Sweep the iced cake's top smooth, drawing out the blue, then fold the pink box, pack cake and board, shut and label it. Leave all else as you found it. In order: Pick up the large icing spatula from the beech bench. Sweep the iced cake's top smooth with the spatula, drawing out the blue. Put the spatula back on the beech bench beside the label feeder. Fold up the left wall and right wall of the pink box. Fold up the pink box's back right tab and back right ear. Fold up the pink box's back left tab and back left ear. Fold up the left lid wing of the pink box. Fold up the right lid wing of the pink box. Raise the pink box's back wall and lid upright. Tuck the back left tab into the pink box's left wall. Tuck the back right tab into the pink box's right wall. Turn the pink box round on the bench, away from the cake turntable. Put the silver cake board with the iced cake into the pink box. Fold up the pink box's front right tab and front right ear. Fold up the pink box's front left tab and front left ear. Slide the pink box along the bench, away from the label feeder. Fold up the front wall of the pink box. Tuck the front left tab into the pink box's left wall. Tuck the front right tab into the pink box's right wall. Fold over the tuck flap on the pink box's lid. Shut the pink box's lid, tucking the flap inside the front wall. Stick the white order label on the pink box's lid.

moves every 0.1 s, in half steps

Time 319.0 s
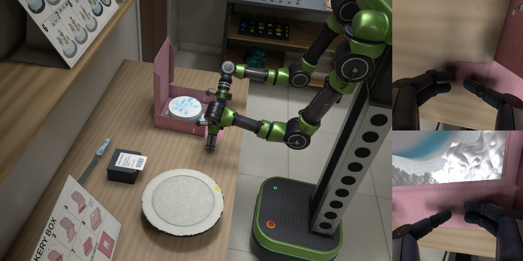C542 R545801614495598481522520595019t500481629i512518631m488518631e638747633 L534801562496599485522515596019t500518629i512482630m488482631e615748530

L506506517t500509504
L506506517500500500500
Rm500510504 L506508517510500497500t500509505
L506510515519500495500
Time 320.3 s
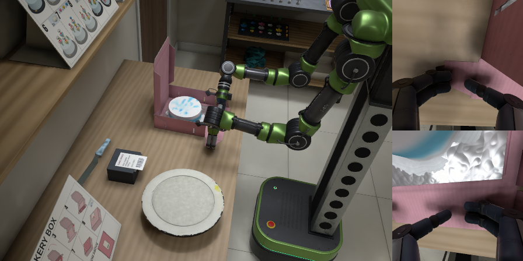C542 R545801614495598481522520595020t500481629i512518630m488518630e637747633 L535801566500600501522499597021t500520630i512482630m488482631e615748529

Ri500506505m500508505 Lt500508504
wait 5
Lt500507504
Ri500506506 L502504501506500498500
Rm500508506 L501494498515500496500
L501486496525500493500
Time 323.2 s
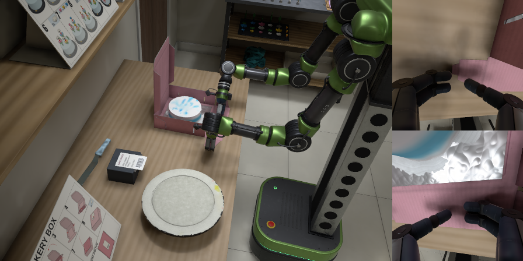C542 R545801614495598481522520595020t500481629i512518630m488518630e638747633 L533797559502599511522489597021t500520630i512482630m488482631e614748526

L497526495486500504500
L497532497486500504500
L500528500
Ri500507505 L502520506
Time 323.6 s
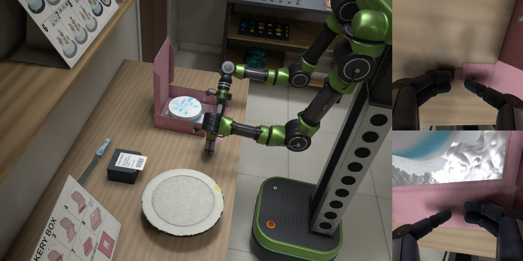C542 R545801614495598481522520595020t500481629i512518630m488518630e638747633 L533801558500600504522496597020t500519630i512482630m488482631e614748527

L503510512
L504508514
L504508515
L504506515496500499500
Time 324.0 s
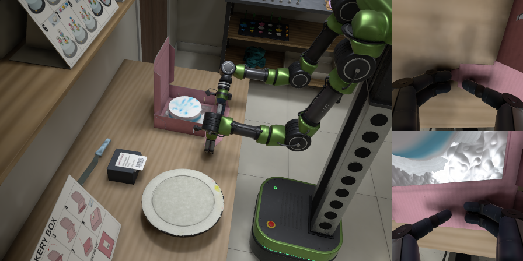C542 R545801614495598481522520595020t500481629i512518630m488518630e637747633 L533802560500600504522496597017t500516627i512482630m488482631e614748527

L505504511492500500500t500505503
L504504509488500503500t500506504i500502500
L504504507485500504500i500504500
L504502509481500505500t500507504
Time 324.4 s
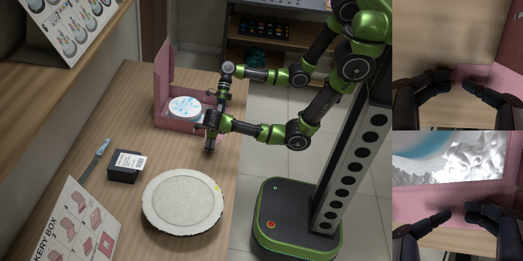C542 R545801614495598481522520595020t500481629i512518630m488518630e638747633 L533802561499600498522502598018t500516627i512479632m488482631e614748528

Rm500509506 L504502509478500504500t500508505i500505499
L505502513476502504500i500506498
Ri500506506 L506502515478502504500t500509505i500507497
L506504517482502503500t500509505i500508496
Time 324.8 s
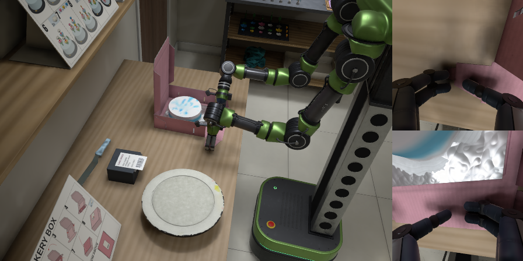C542 R545801614495598481522520595020t500481629i512519631m488518631e637747633 L533801562496599486522514596020t500517628i512477633m488482631e614748530

L507504519488500503500t500509505i500510495
Ri500506505 L507506521496500501500t500510505i500511495
Rm500508505 L507508521506500498500i500514494
L507510521515500494500i500516493
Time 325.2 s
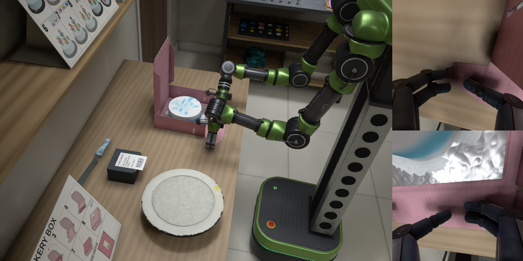C542 R545801614495598481522520596020t500481629i512519631m488518631e637747633 L533801563495598483521518596024t500518629i512473634m488482631e614748531

L507512521523502492500t500509504i500519492
Ri500505504 L507514519527502493500t500497499i500502499m500503499
L507514519525502493500t500490495i500505498m500507497
L506514517517502495500t500485491i500512496m500511495
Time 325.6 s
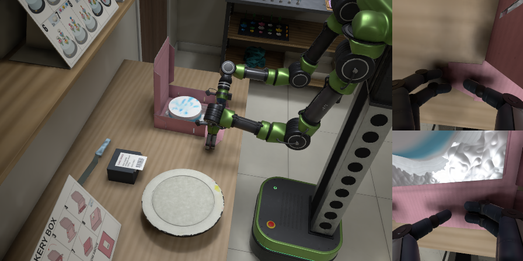C542 R545801614495598481522520596020t500481629i512519631m488519631e637747633 L534801565498600496522504597025t500516628i512464634m488484630e614748529

Rm500507504 Li500515496
Ri500505504 L504510509505502497500t500492496i500517494m500507498
Lt500498501i500517494m500503500
Lt500514508i500519497m500489504
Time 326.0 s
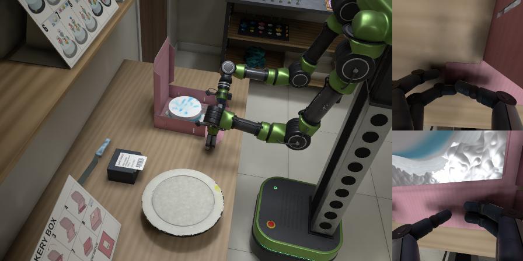C542 R545801615495598481522520596020t500481629i512518631m488518631e637747633 L534802565499600499522501598009t500504622i512462632m488494626e614748529

Li500522497
Li500525497
Li500528496
Ri500504503 Lt500503501i500531494
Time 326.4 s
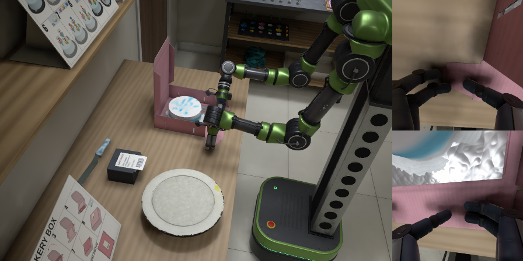C542 R545801615495598481522520596020t500481629i512519631m488518631e637747633 L534801565499600499522501598027t500517629i512463633m488482630e614748529

Lt500503501i500534491
Li500537489
Rm500506504 Li500540486
Li500541484
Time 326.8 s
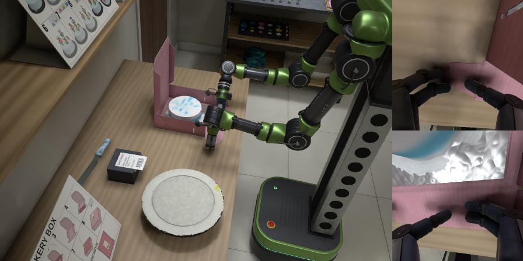C542 R545801615495598481522519596022t500481629i512520631m488520631e637747633 L534801565499600499522502598028t500520629i512468634m488482630e614748529

Ri500501503 L506510515505502497500t500499500i500539483
Ri500500503m500502504 L505502511515502494500i500537482
Rm500501503 L504492509527502493500i500537481
Ri500499502m500500503 L504484509535502491500i500536480
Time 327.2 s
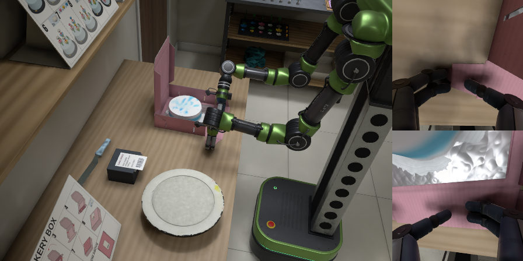C542 R545801615495598481522519596023t500481629i512520631m488522631e637747633 L534800565500600505522495597020t500518627i512480634m488482630e614748528

Ri500499502m500500503 L501482498531502492500i500528480
Ri500499502m500500503 L496486476512502497500t500501503i500519485
L491492457492502500500t500498502i500512490
Rm500501504 L491494457484502502500t500495501
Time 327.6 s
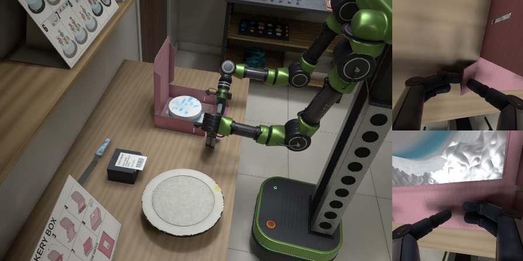C542 R545801615495598481522520595017t500481629i512515630m488516630e638747633 L534797564503599516522484596018t500525631i512498626m488482630e613748527

L494496469t500493500i500507491
Ri500506504m500506505 Lt500488497i500505491
Ri500507504m500507505 Lt500484495i500503492
Ri500508504m500508505 Lt500481493i500501493
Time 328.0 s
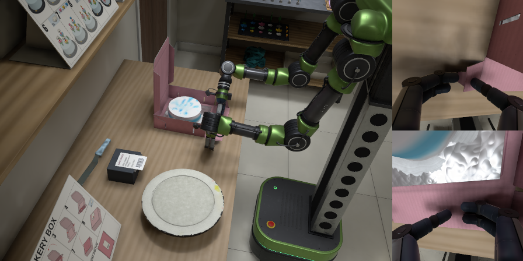C542 R545801615495598481522520595016t500481629i512514630m488515630e638747633 L533797560503599511522488597026t500530634i512493627m488482630e613748526

Ri500509504 Lt500480492i500500495
Ri500509504m500508505 Lt500482492i500501496
Ri500509504m500508505 L502502499498500501500t500489494i500501498
Ri500509504 Lt500500499i500498502
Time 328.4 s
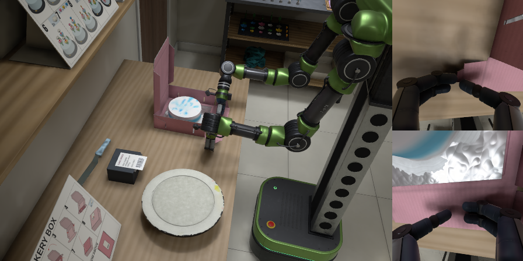C542 R545801614495598481522520596018t500481629i512516630m488517630e637747633 L533797559503599511522489597007t500510626i512491623m488482630e613748526

Lt500507503i500496503
Ri500509504m500508505 Lt500509504i500493506
Ri500510504 Lt500507504i500493506
Lt500504502
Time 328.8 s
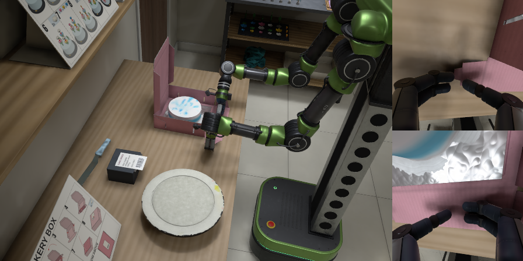C542 R545801614495598480522520595018t500481629i512516630m488517630e637747633 L533797559502599510522489597017t500517629i512485628m488482630e613748526

Ri500510504
Ri500510504
Rm500508506 L501502502
Ri500510505 L501512498492500502500
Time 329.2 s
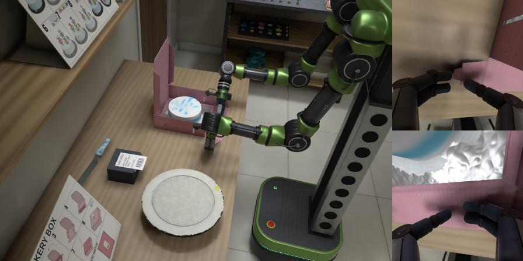C542 R545801614495598480522520595019t500481629i512517630m488517630e637747633 L533797559502599510522490597019t500519630i512483630m488482630e613748526

Rm500509506 L500526494486500504500
Ri500510505 L501532496486500504500
L500530500
L502520506
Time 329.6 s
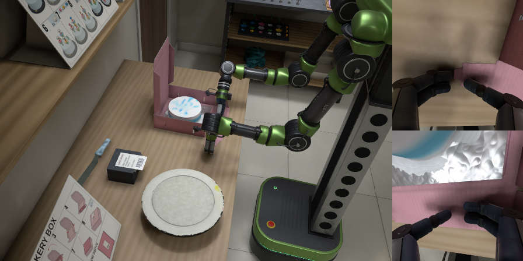C542 R545801614495598480522520595019t500481629i512517630m488517630e637747633 L533802558501600504522496597019t500518629i512483630m488482630e614748527

L503510512
L504508514500498500500
Ri500510505 L504506515t500503502
Rm500509506 L504506515498500501500t500505503
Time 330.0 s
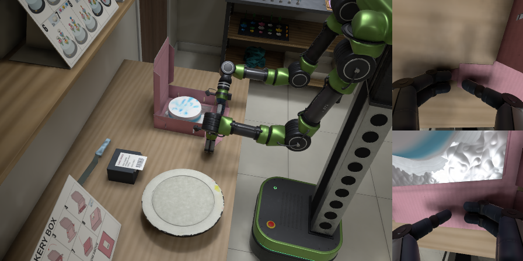C542 R545801614495598480522520596019t500481629i512518630m488518630e637747633 L533802560501600504522496598017t500515627i512481631m488482630e614748527

L505504513492500502500
Ri500510505m500509506 L505504511488500503500t500506504
L504504509482500503500t500507504
L504502509480500503500i500504499
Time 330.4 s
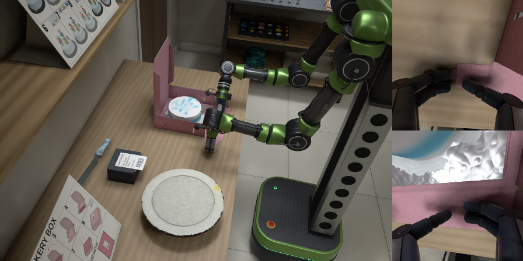C542 R545801614495598481522520596019t500481629i512518630m488518630e637747633 L533802561499600497521503598019t500516628i512478632m488482630e614748528

Rm500509506 L504502509478502504500t500508504i500505498
L505502511479502506500t500509505i500506498
L506502515479500506500i500507497
L506502517483500505500t500509505i500508497
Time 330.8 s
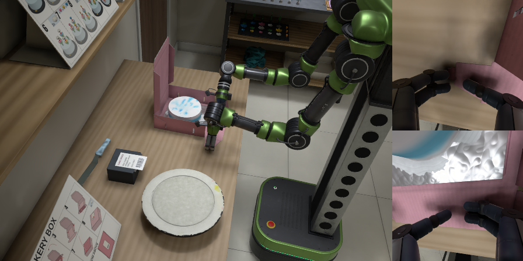C542 R545801614495598481522520596020t500481629i512518630m488518631e637747633 L533801561496599485521515597021t500517628i512477633m488482630e614748530

Ri500510505 L507504519486500502500t500509505i500509496
Rm500509506 L507506521496502499500t500509505i500511496
L507508521503502497500t500509505i500513495
L508510523515502496500i500515494
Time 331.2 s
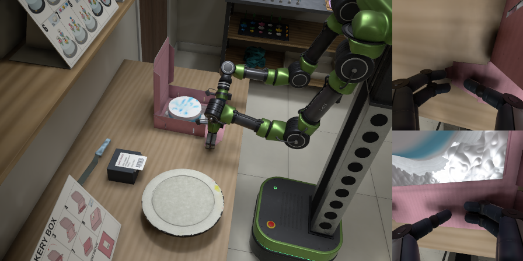C542 R545801614495598481522520596020t500481629i512519631m488519631e637747633 L533800563496598483521517596025t500519630i512472634m488482630e614748531

Ri500509505 L508512523521500494500i500518492
L507514521525500493500i500521491
Ri500507505 L507514519525502493500t500508503i500524489
Rm500506505 L506514517519502495500i500526488
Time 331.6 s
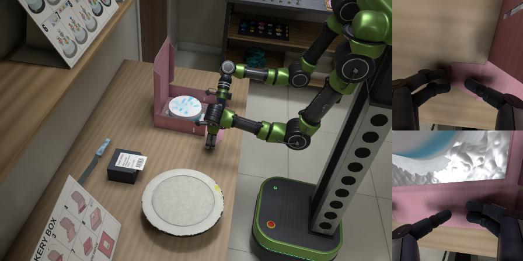C542 R545800615495598481522520596023t500481629i512522632m488522632e637747633 L534801564498600496521504598027t500520630i512470634m488482630e614748529

Ri500505504m500504504 L506514515513502495500i500528487
Ri500504504m500503505 Li500530485
Ri500502503m500502504 Lt500507503i500532484
Rm500501504 Lt500506503i500533483
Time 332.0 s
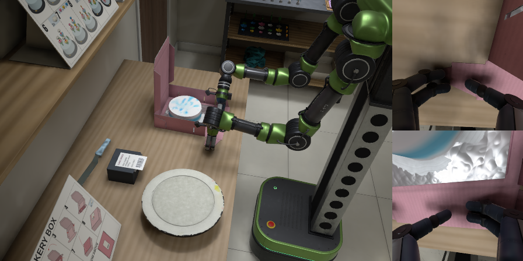C542 R545800615495598481522519596023t500481629i512521632m488521632e637747633 L534801564499600500521500598027t500521630i512471634m488482630e614748529

Ri500501503 Li500534482
Ri500501503m500500504 Lt500505503i500536480
Ri500500502m500500503 Li500537479
Rm500499503 Lt500504503i500537478
Ri500499503 Li500537477
Ri500499502m500498502 Lt500503503
Ri500498502
Rm500498502 Lt500502503
L506510517i500537476
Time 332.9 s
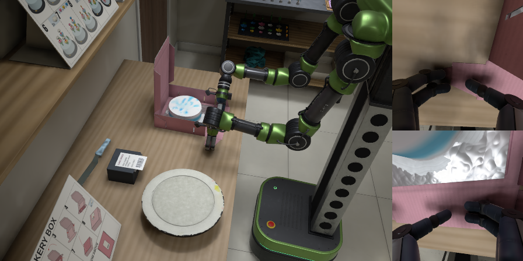C542 R545801615495598481522519596020t500481629i512519631m488519631e637747633 L534801564499600501521500598028t500521630i512471634m488482630e614748529

L506502515510502497500t500501502
Ri500499501 L505494511521502494500
Rm500500502 L504484507529502492500t500499501
L501478498529502492500t500498499i500517489
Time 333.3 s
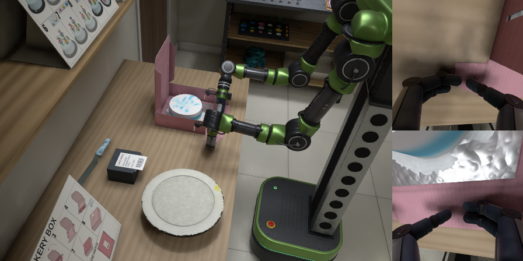C542 R545801616495598481522520595017t500481629i512516630m488515630e638747634 L534800566502599510522490597013t500522632i512503615m488482630e614748528

Ri500502503m500503503 L495476474514502496500t500497498i500489509
L490482453494500502500i500483514
Ri500504504m500505504 L491490457486500504500i500483512
Rm500505504 Lt500499499i500485509
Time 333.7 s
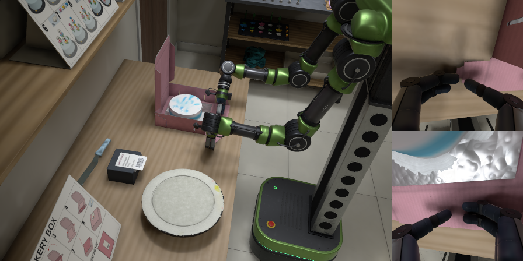C542 R545801615495598481522520595018t500481629i512516630m488516630e638747633 L533797561502599513522487597016t500520630i512492625m488482630e613748526

Ri500504504m500505504
Rm500505504 L499500496
L499500498
Ri500504504m500506504
